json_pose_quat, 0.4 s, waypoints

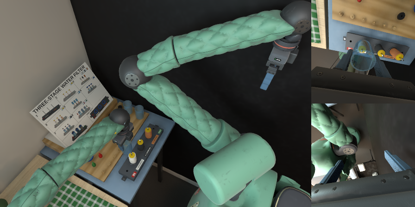R 102 -364 1523, 0 0 -100, 0 -100 0, 110. L 562 -77 1086, 1 0 -100, 6 -100 0, 55. Base. Camera 133 316 2059, 34 -54 -77, -86 -51 -2
{"right": {"position": [0.102, -0.364, 1.523], "rotation": [0.000, -1.000, 0.000, 0.001], "gripper": 0.110}, "left": {"position": [0.562, -0.077, 1.086], "rotation": [0.002, 1.000, 0.029, 0.003], "gripper": 0.055}, "base": [0.000, 0.000, 0.000]}

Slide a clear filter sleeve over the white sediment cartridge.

{"right": {"position": [0.103, -0.364, 1.523]}, "left": {"position": [0.539, -0.080, 1.080], "rotation": [0.001, 1.000, 0.029, 0.000], "gripper": 0.052}}
